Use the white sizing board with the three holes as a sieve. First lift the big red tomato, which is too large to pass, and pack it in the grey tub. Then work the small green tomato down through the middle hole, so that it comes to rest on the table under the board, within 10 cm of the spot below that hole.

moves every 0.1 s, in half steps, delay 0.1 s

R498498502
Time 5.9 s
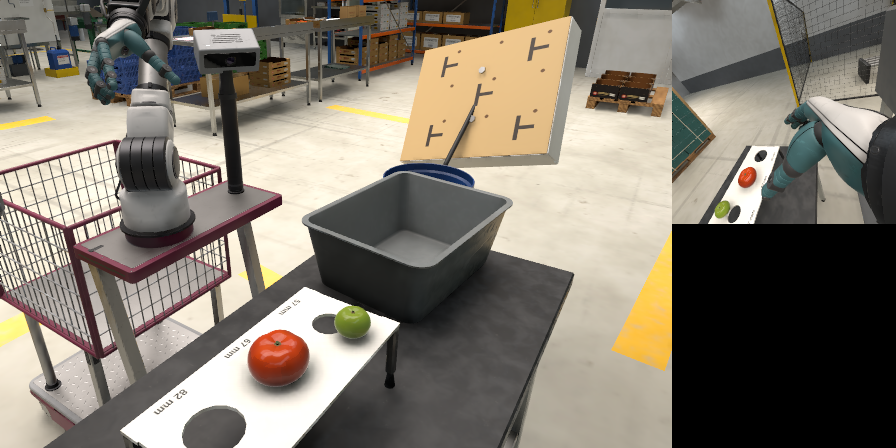C526 R423536456562562452441496419096t515488623i521606624m504606625r487607622e386516598

R502502498
R508510493502502502500
R517524485505504505500
R528538475509506506500
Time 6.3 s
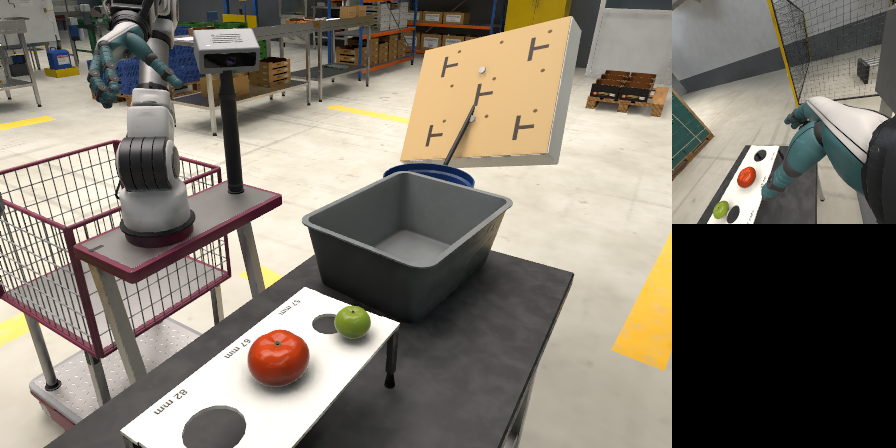C526 R425539454560564452440496420096t515488623i521606624m504606625r487607622e390514595

R538554463511508508500
R548566455512510511500
R551572451512512511500e580460429
R554574448514512511500e575458418
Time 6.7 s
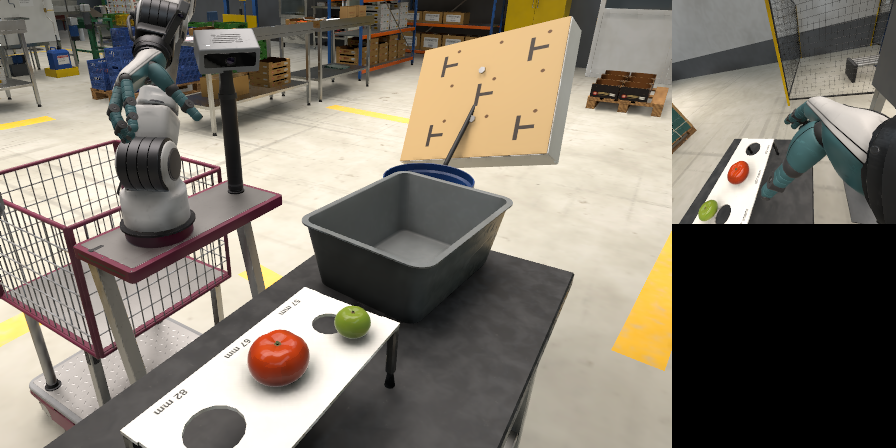C526 R435554444551573454435498424096t515488623i521606624m504606625r487607622e406506583

R553574450514512511500e574464411
R556574448514512511500e580472409
R556574448514510513500e587482406
R553572450514510513500
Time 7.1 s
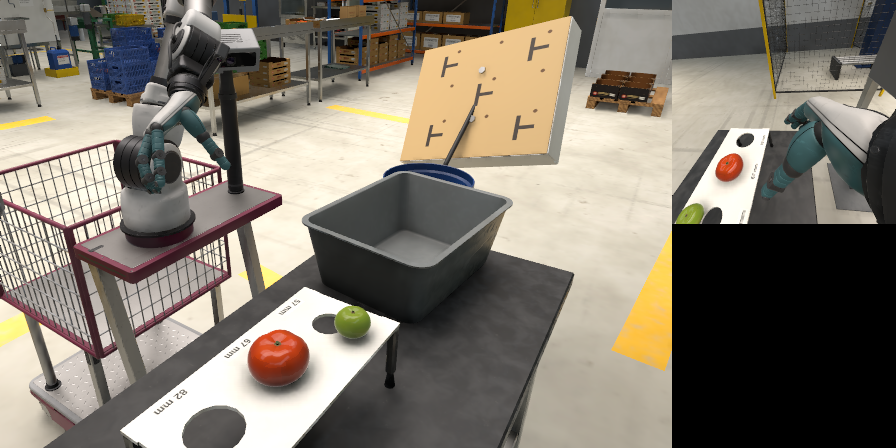C526 R446569434541581458429500430096t515488623i521606624m504606625r487607622e419501569

R553572452514510511500
R555574450514512511500
R553572452512510511500
R553570452512510511500
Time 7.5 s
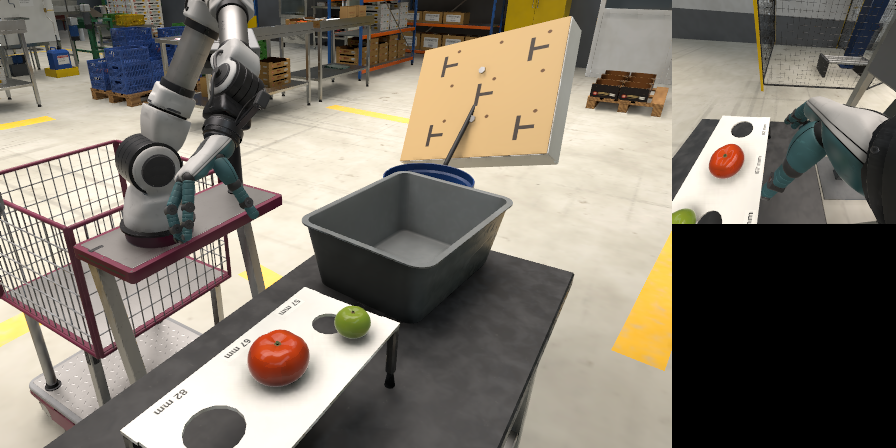C526 R459588422529589464423499437096t515488623i521606624m504606625r487607622e443503545

R546564457512510511500
R540556464512508509500
R530540474509506506500
R518524483
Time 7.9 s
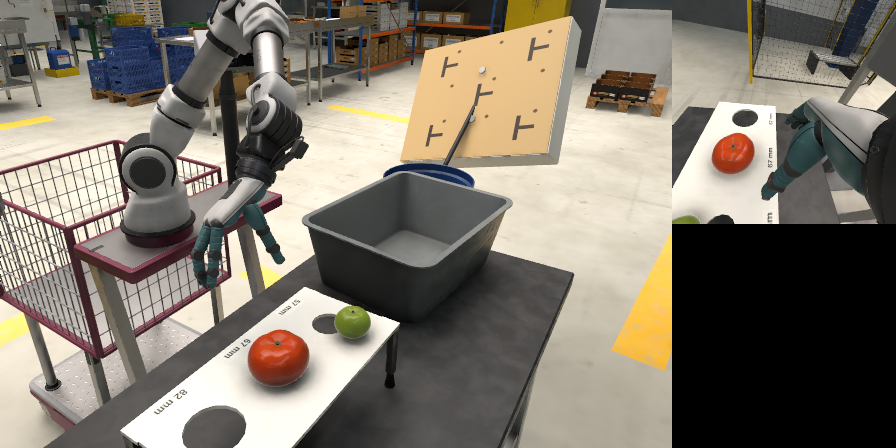C526 R466599414521593469419499442096t515488623i521606624m504606625r487607622e456509534

R510512492502502502500
R505504497502500500500
hold
hold
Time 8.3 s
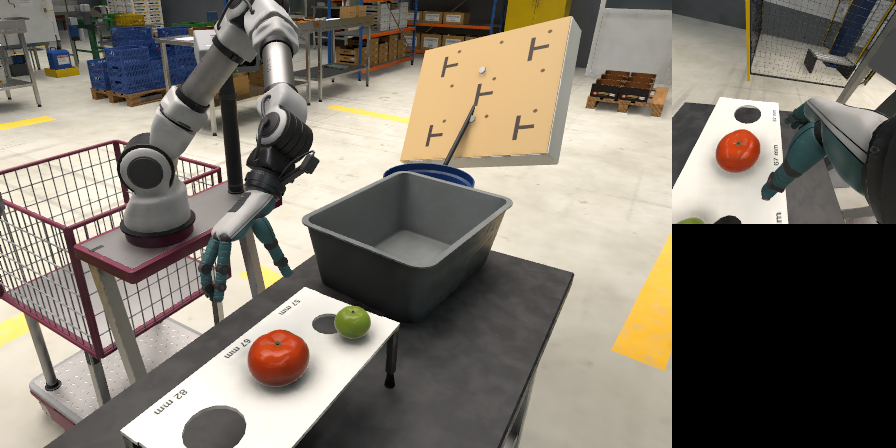C526 R469602412520594471418499442096t515488623i521606624m504606625r487607622e460513529

hold
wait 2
R497492504
R497490505
hold
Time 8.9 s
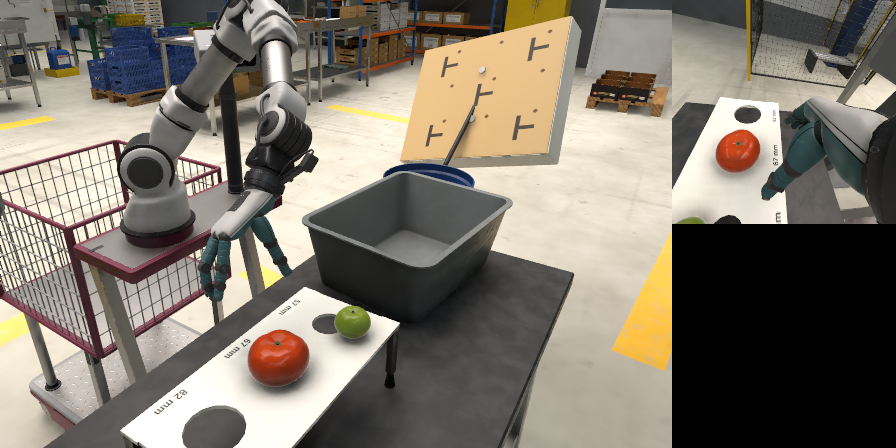C526 R468602413520594471418499442096t515488623i521606624m504606625r487607622e460512530

hold
R500498500
R503502495
R509510488
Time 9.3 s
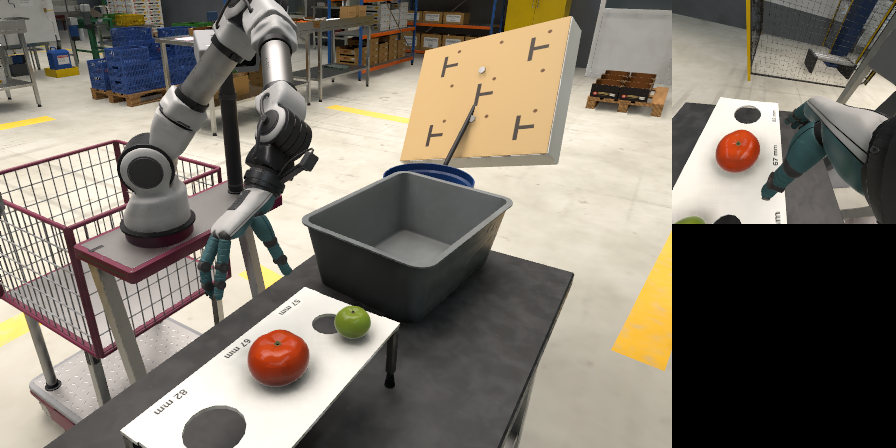C526 R469602412520594471418499442096t515488623i521606624m504606625r487607622e460513529

R516520475
R523530460e532528456
R529540451e538536447
R530548447498500500500e541544443
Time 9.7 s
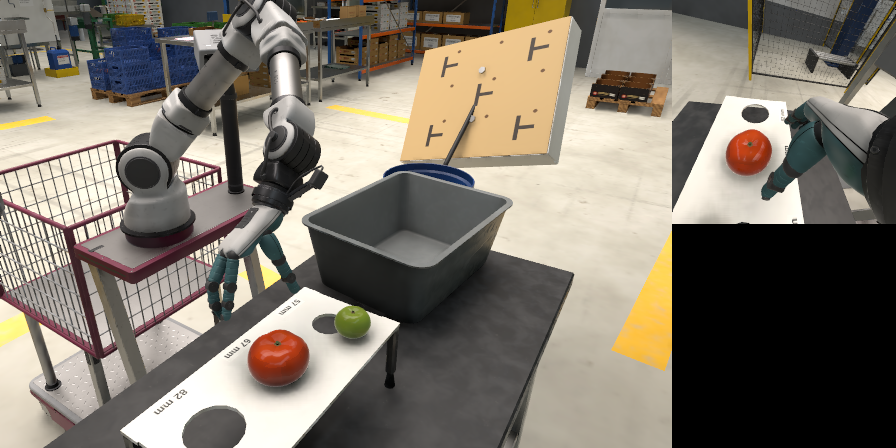C526 R474609404519594471418499442096t515488623i521606624m504606625r487607622e467519521

R526548454
R522544466
R517538475
R512532482
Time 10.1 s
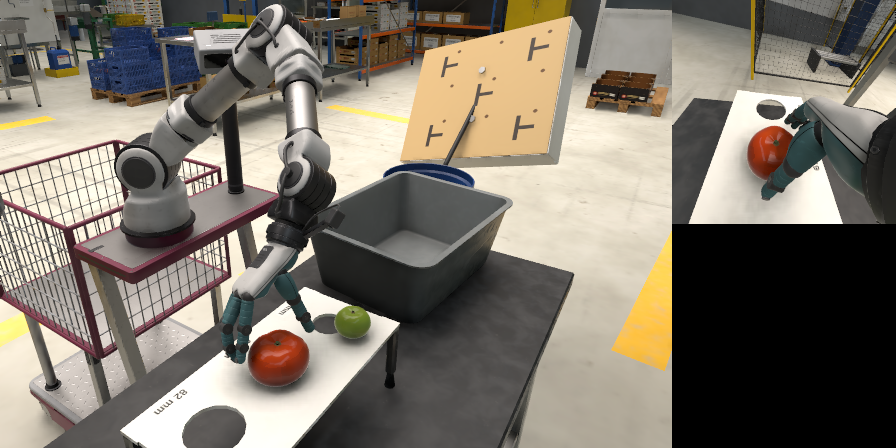C526 R479620395519594470418499442096t515488623i521606624m504606625r487607622e474527512

R506520489
R503512495
R502502500
hold
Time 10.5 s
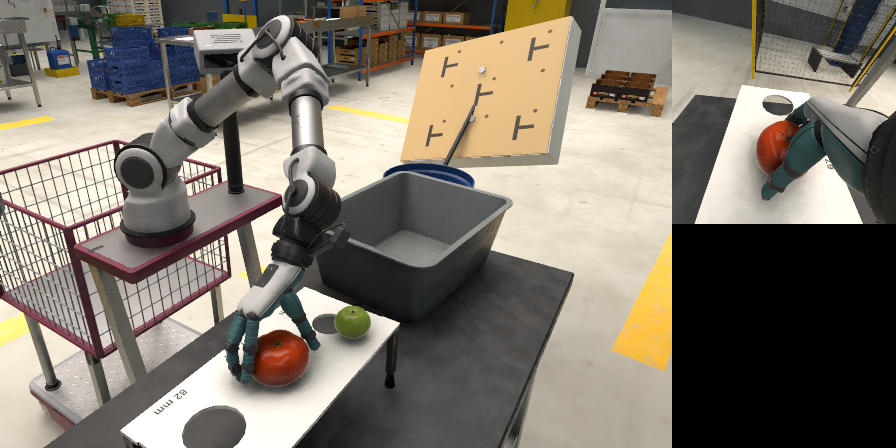C526 R480623393520593470418499442096t515488623i521606624m504606625r487607622e476530510

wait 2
Rt500505501i500495501m500495500r500495500
hold
Rt500505501i500493501m500495500r500495500
Rt500506500i500495500m500495500r500495500
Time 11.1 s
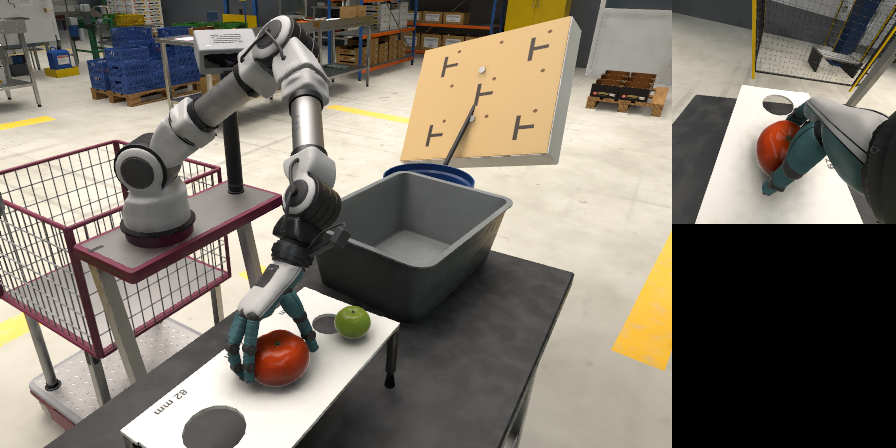C526 R480623393520593470418499442092t515493624i521600625m504601625r488601622e476530510

Rt500506500i500495500m500495500r500495500
Rt500505500i500501500m500495500r500495500
Rt499500500m500495500r500495500
Rt500499500m500495500r500495500
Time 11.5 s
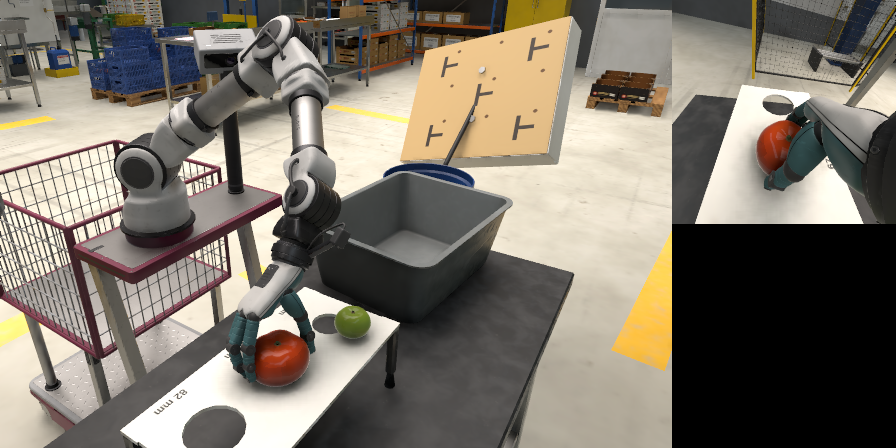C526 R480623393520593470418499442085t515498624i521599625m504596625r488596622e476530510

Rt500508501i500495501m500499500
Rt500516501i500491501m500497500
Rt501521501i500488501m500495500
Rm500494500
Rm500493500r500499500
Ri499489501
hold
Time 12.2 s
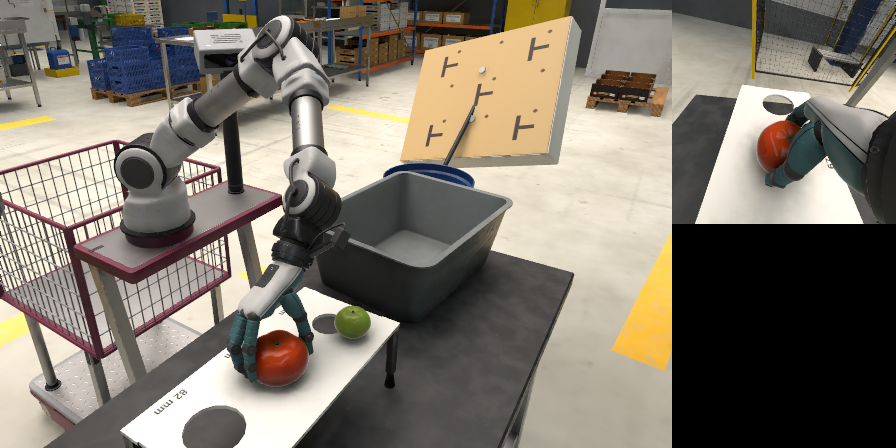C526 R480623393520593470418499442078t515502625i521596626m504595625r488591622e476530510

hold
R500494502
R500492502
R500486502
R499480504
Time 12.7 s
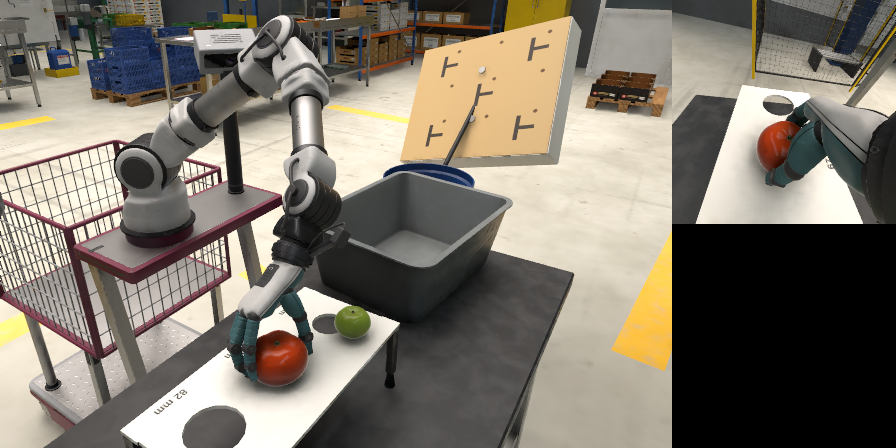C526 R480623393520593470418499442077t515503625i521595626m504594625r488591622e476530510

R499472504
R499464504
R504442511t500515500i500490501e479472512
R512424523e473464523
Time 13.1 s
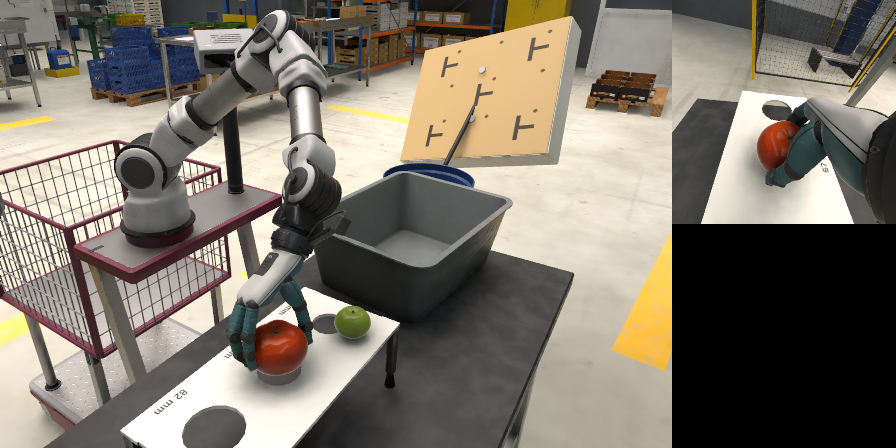C526 R480617394520593470418499442077t515503625i521595626m504594625r488591622e474528511

R525424544500498500500e476466544
R541440568500496500500e481472559
R550460584500492502500e484478568
R551480590500490502500
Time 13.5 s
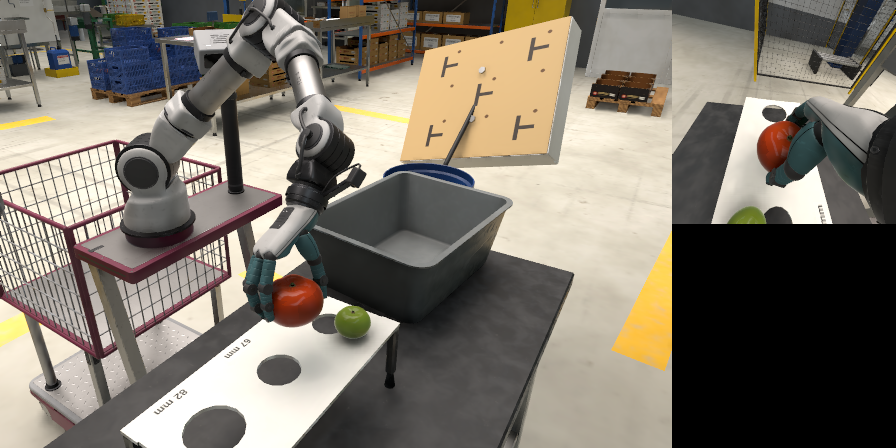C526 R487603405520593471420499441077t515503625i521595626m504594625r488591622e469520520

R552490591500490500500
R556492592500490500500e491496563
R556494593500490500500e489496561
R556494595500490500500e487500561
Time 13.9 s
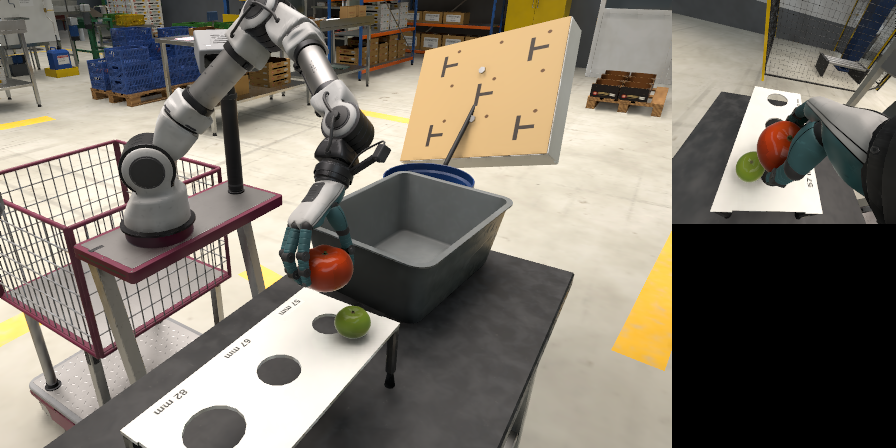C526 R500602427522593472425498434077t515503625i521595626m504594625r488591622e465518539

R556494593500492500500e490502557
R552494591502492500500e489504551
R554494593502490500500e489504551
R554494591500492498500e490506547
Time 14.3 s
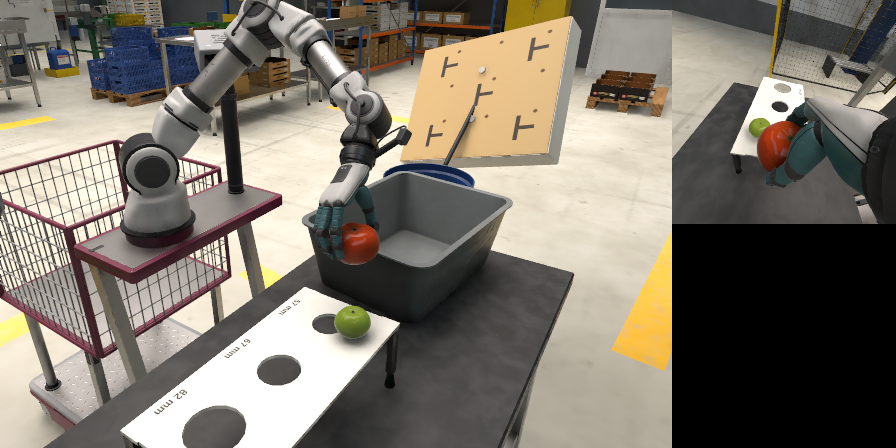C526 R513602447524594474430498429077t515503625i521595626m504594625r488591622e463519552

R556494593500492498500e491508545
R554494593500492500500e491510541
R554494591500490500500e494512540
R554496593500490500500e494514538
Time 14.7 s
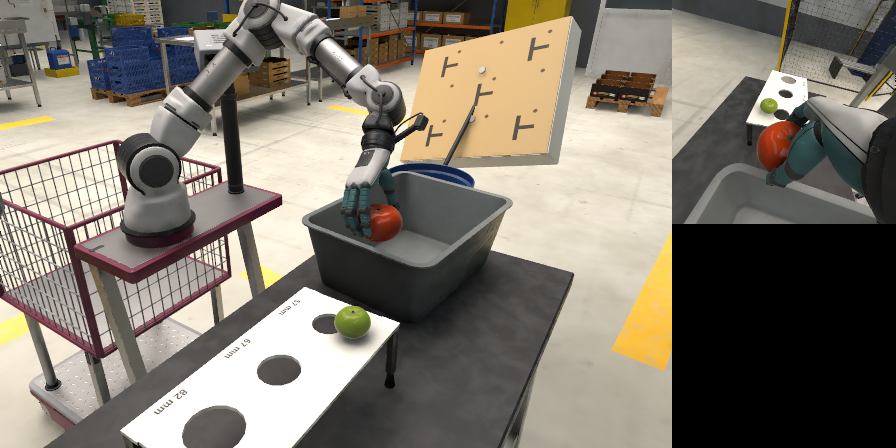C526 R525601467526593475434498425077t515503625i521595626m504594625r488591622e461521562

R554500593500490500500e495512532
R553504589502490500500e496502511
R551518586502488500500e500500502
R547534579500488500500e507506497
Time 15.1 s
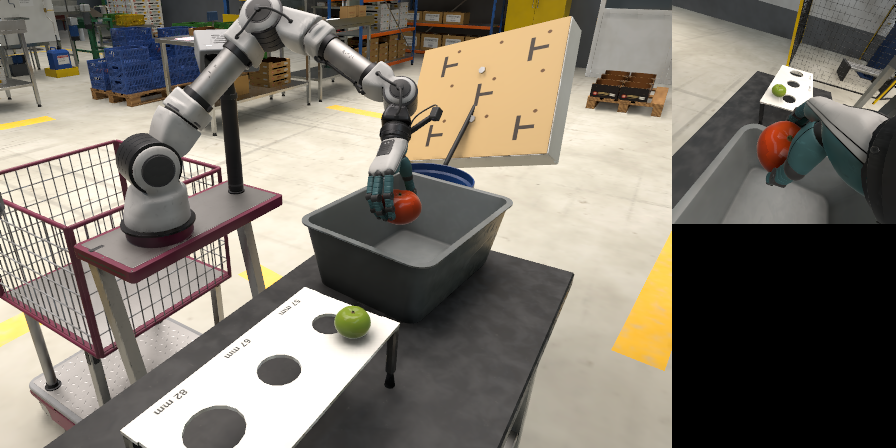C526 R536603485527594478439498421077t515503625i521595626m504594625r488591622e460522566

R541558570e519516496
R531574556e531526490
R522590539e537534491
R512596523e539550510
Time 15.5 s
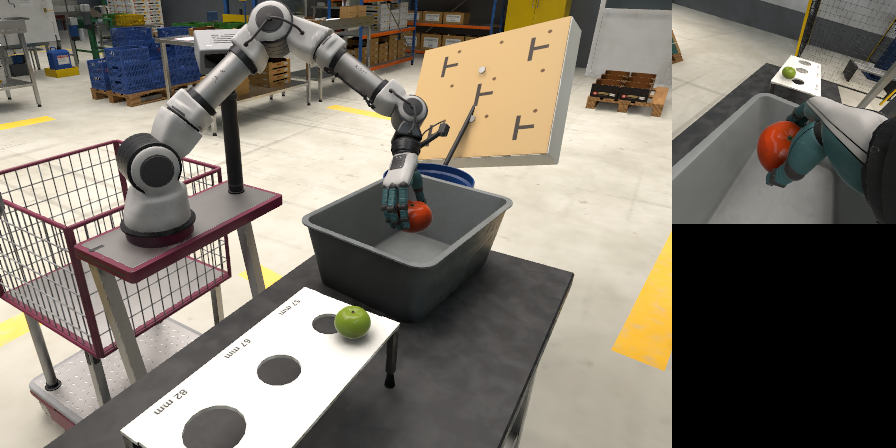C526 R545620499528594478443498418077t515503625i521595626m504594625r488591622e466528565

R504600511e539570539
R499594504e534582554
R496584499e528582551
R496572499e522574539
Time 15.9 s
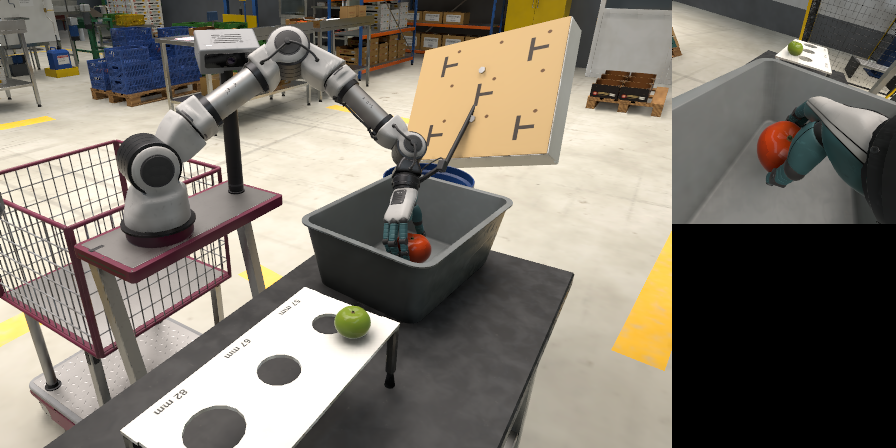C526 R545640500528594478443498418077t515503625i521595626m504594625r488591622e472540572

R498554500e518554522
R498544502
R498530502
R498518500
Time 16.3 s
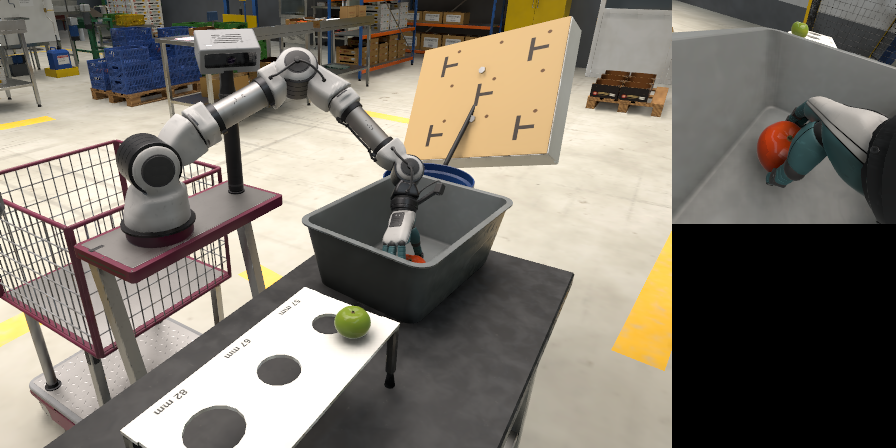C526 R545652501528594478443498418077t514503625i521595626m504594625r488591622e476553578

R498504500
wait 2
R498498500t500510500i500492501m500495500
Rt500503500i500497500m500498500
Rt500499500i500501500m500501500r500501500
R498498502t500498500i500503500m500504500r500504500
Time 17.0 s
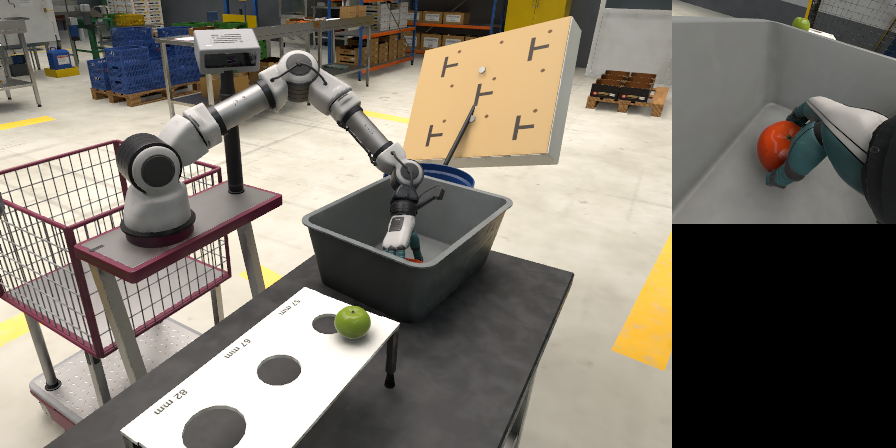C526 R545654500528594479443498418079t515501624i521596625m504595625r488591622e477555578

Rt500496500i500505500m500505500r500506500
Rt500488499i500509499m500511500r500514500
Rt500488498i500506499m500509500
Rm500505500
Rr500502500
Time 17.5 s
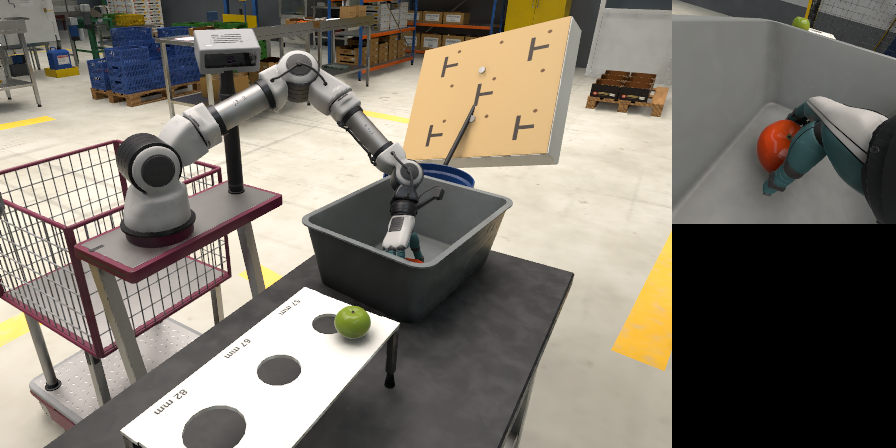C526 R545654501528594478443498418096t515489623i521606624m504606625r488605622e477555578

Rr500501500
hold
hold
hold
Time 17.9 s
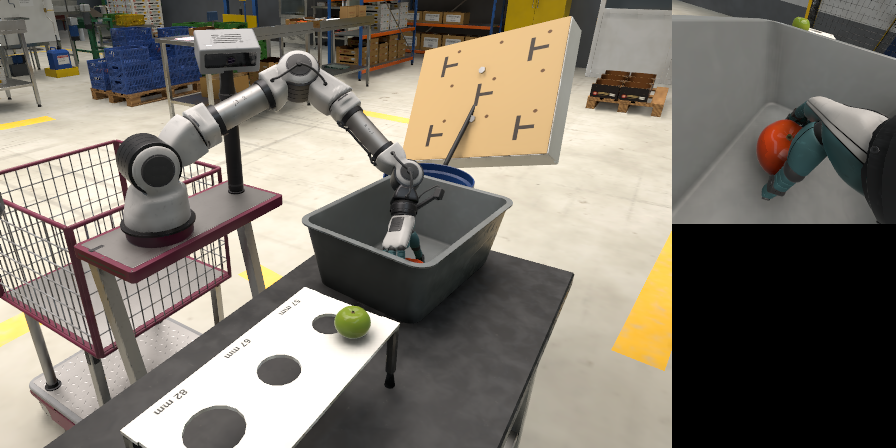C526 R545654501528594478443498418096t515488622i521605624m504606625r488607622e477555578

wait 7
R498494500
R498486500
R498472500
R498452500502502498500
R498432500502506500500e484458487
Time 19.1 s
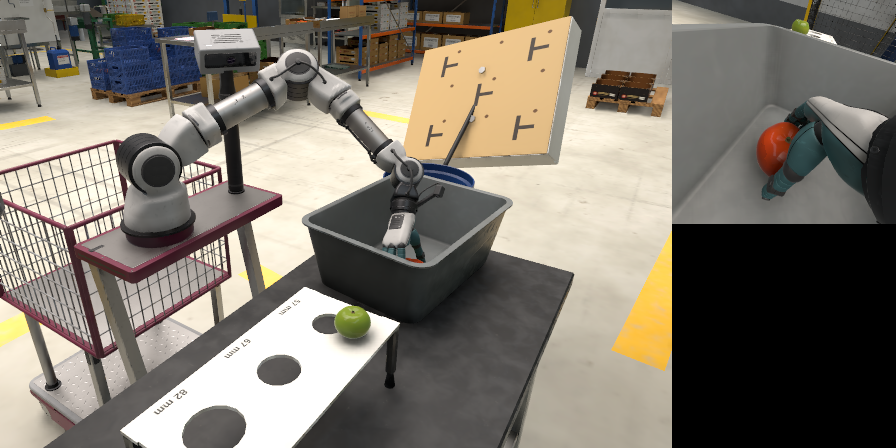C526 R545650500528594479443498418096t515488622i521605624m504606625r488607622e475551578

R496414497502506500500e481448482
R495400493502506500500e478434471
R489394483504508501500e476422450
R484398470504510501500e476428450
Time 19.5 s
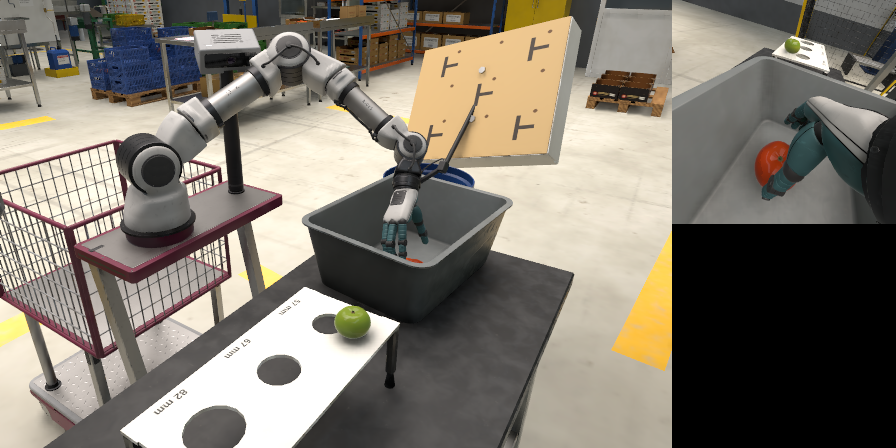C526 R545631499526594479439500421096t515488622i521605624m504606625r488607622e470537571

R476412456504512503500e484460470
R472428447505516503500e495478474
R468444440509526504500e507484458
R465458433511532504500e518488443
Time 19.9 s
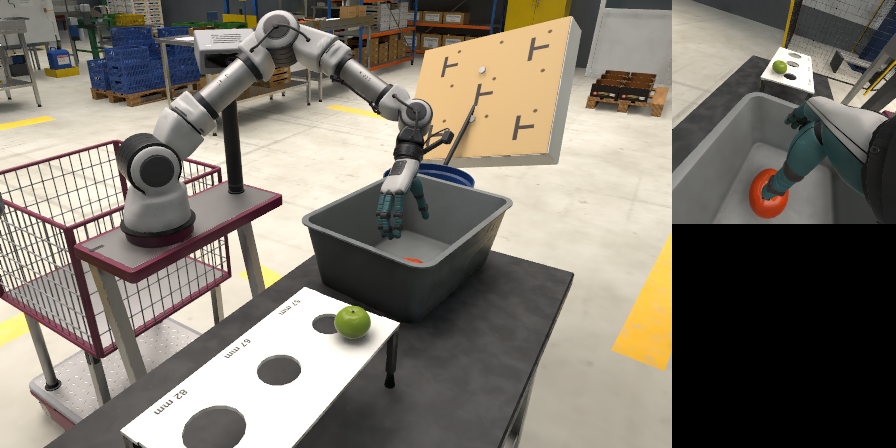C526 R541616491523595480432501427096t515488622i521605624m504606625r488607622e468531566

R462470427511532506500e523494437
R457472413511534506500e525498430
R452478408513534505500e524500425
R450480406511532504500e522502423
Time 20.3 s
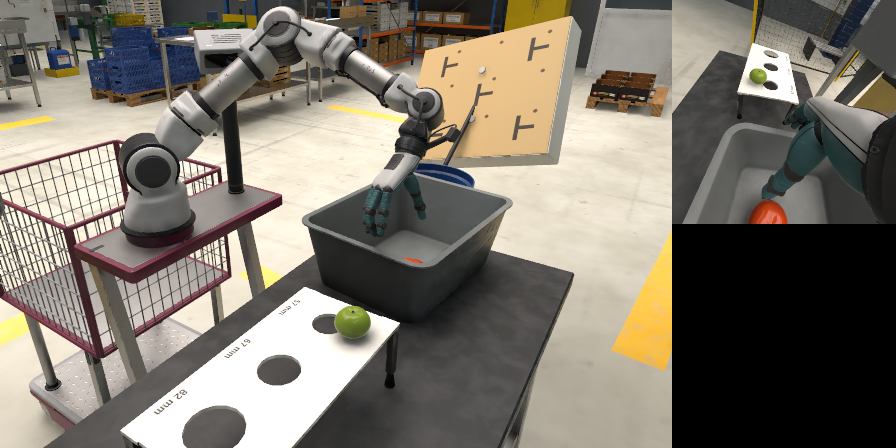C526 R532608475515598483416503446096t515488622i521605624m504606625r488607622e472528553

R450480406511530506500e523506421
R449480403511532506500e527518422
R451480404511532504500
R452482408511530504500e527532422
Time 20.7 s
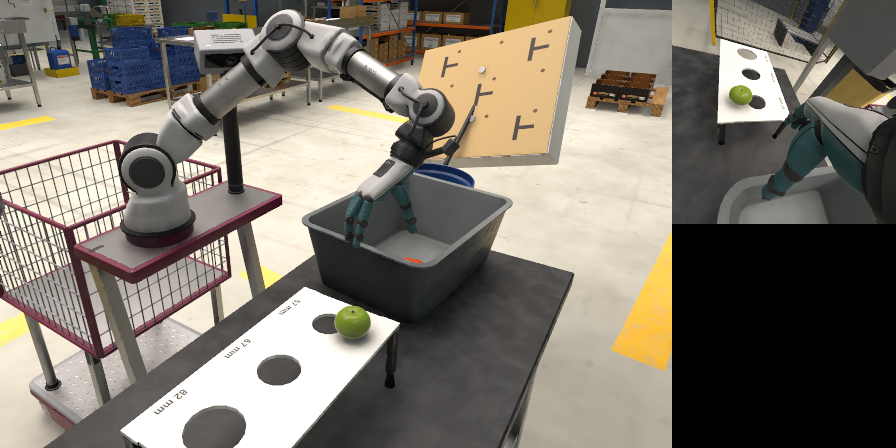C526 R520604452507599490404504471096t515488622i521605624m504606625r488607622e478531532

R451482410511530504500e527538420
R456482415509528504500e520534416
R462484429507522504500e509526420
R469488444505518503500e504520433
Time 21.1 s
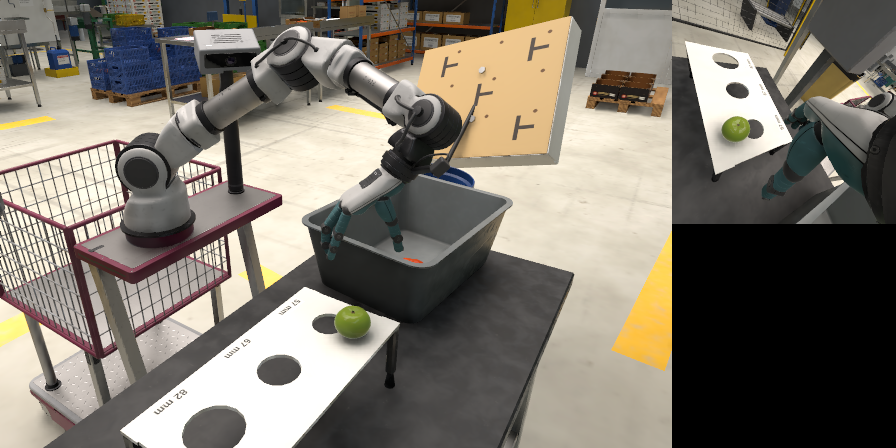C526 R512601434503600497401502490096t515488622i521605624m504606625r488607622e482537518

R479490463504514503500e500514451
R486492477502508500500
R494496491502504500500
hold
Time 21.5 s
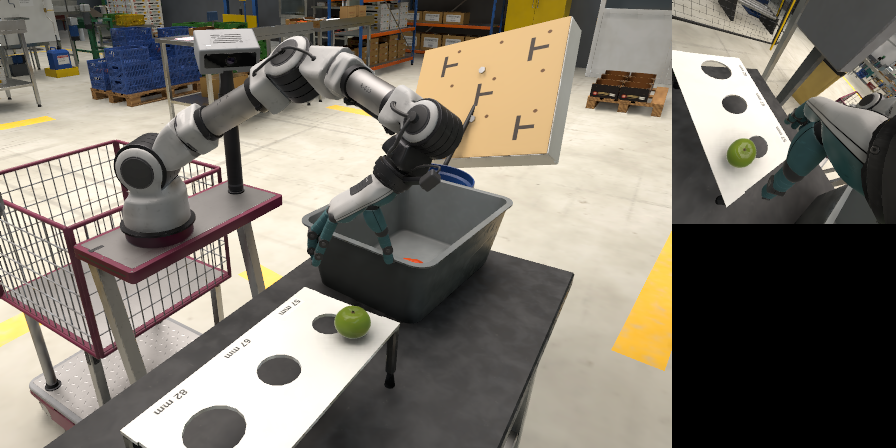C526 R507600425501600500400501501096t515488622i521605624m504606625r488607622e482539508

hold
R499496504
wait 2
Ri501500500m501500500r500492501
Ri502500500r500462496
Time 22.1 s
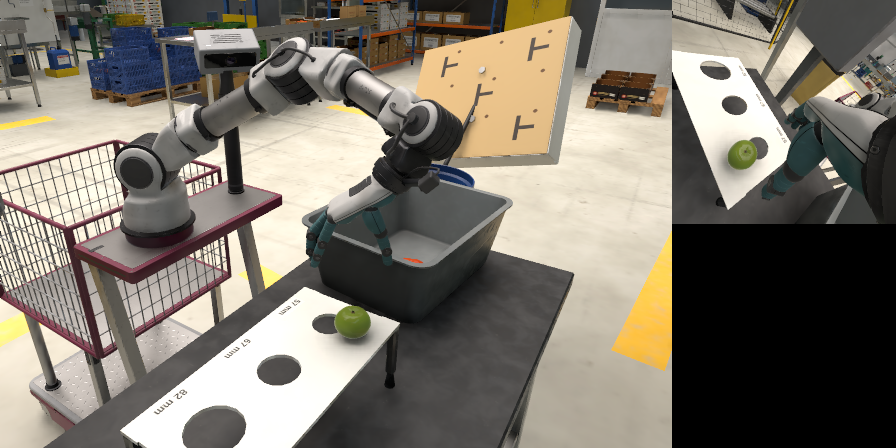C526 R506600425500600501400500501096t515488622i521605624m504606625r488607622e482540507

Rm502500500r502437470
Rm502500500r502448450
Rr503476455
Rr501497475
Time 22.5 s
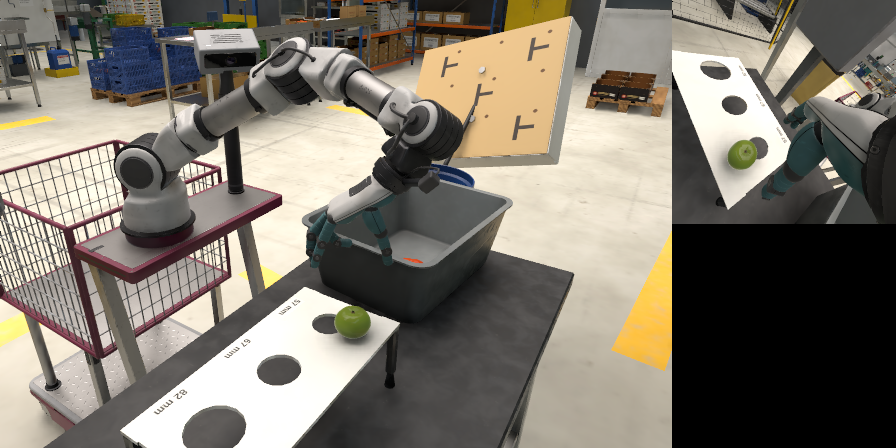C526 R507600425500600501400500501096t515488623i523605624m506606625r489544593e482540507

hold
Rr500500496
hold
R498500500t500515502i501488501m500492500
